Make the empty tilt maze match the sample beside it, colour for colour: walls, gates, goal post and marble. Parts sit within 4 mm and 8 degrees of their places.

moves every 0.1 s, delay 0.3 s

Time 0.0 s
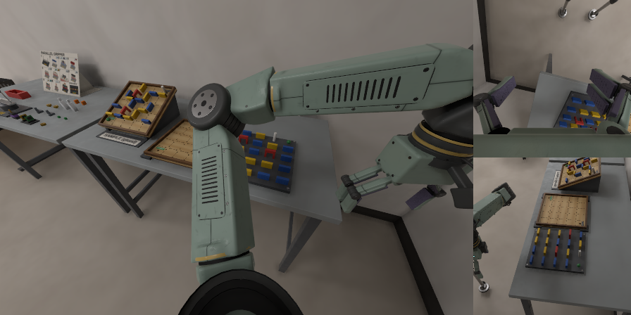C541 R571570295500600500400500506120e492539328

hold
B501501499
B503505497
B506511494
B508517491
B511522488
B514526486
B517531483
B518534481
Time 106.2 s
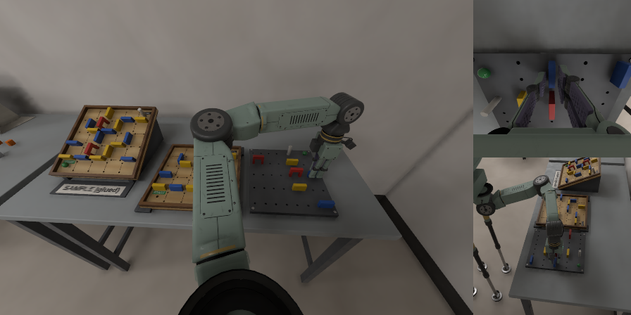C541 R575610356500600500494500400022e487554333

R500501500500500500478
hold
hold
hold
hold
hold
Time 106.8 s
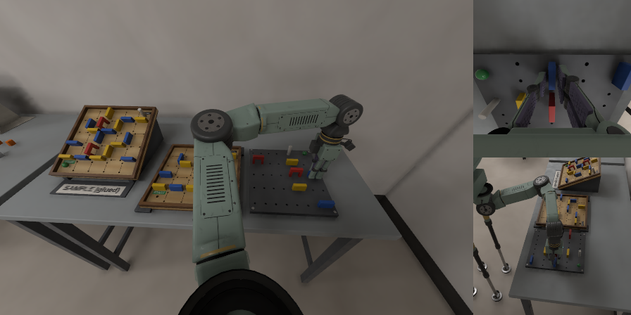C541 R575611356500600500494500400018e487554333

hold
hold
R500498500
R500492500
R499485500500499500500
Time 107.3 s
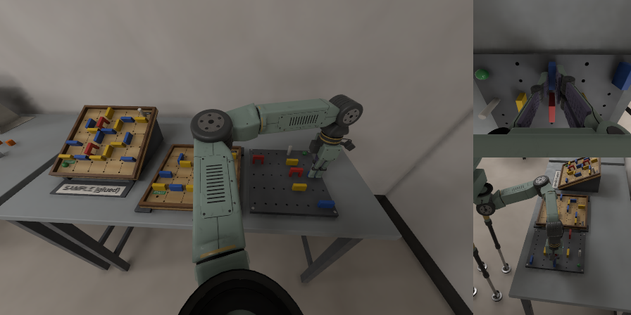C541 R575611356500600500494500400011e487554333

R497476500500496500500
R493470501500491500500
R480469501500487500500
R466473502500484500500
R453482502499482500500
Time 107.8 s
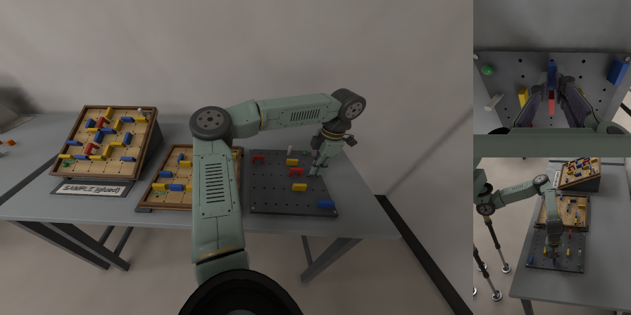C541 R574605356500600500497500400011e487551332

R447491502499482500500
R445498503499482501500
R445500503499482501500
R445500503500483501500
R443500503500482500500
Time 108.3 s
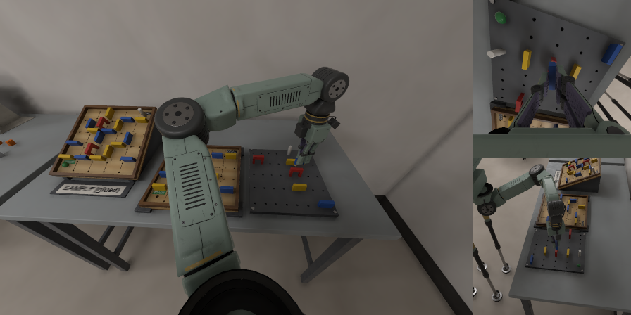C541 R556594357501600500525500403011e471545325

R443500503500482500500
R443501503499482501500
R444500503499482501500
R445500502500482501500
R445500502500483500500
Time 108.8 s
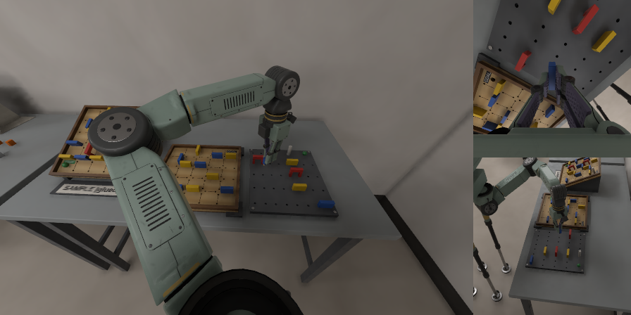C541 R527593358501600500554500416011e449544312

R444500503500483500500
R444500503500482501500
R445500503500482501500
R445500503500482501500
R445501503500482500500
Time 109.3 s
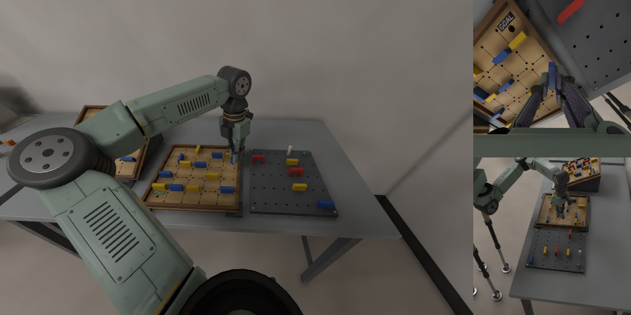C541 R497593360501600500578499438011e434545296

R446504502500482500500e486507479
R453508502500483500500
R464515502500483501500
R475520501500483501500
R487520501500485501500
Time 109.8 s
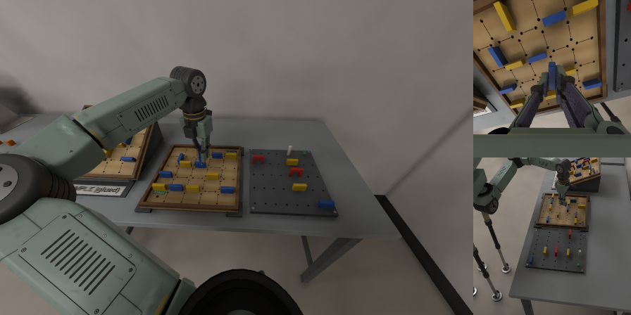C541 R468594361501600500594499467011e425547283

R495515500500490500500
R500509500500495500500
hold
hold
hold
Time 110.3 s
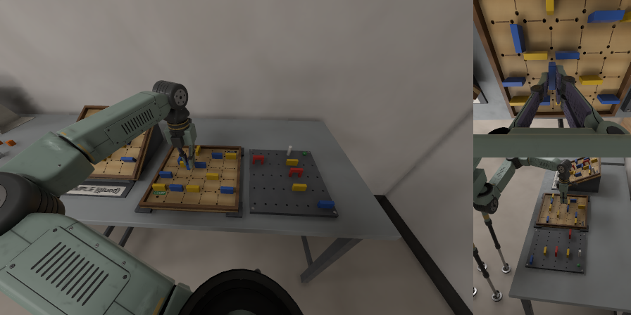C541 R457603362500600500600500493011e422550279

R500507500
R500514500
R500516500
R500513501
R500509500
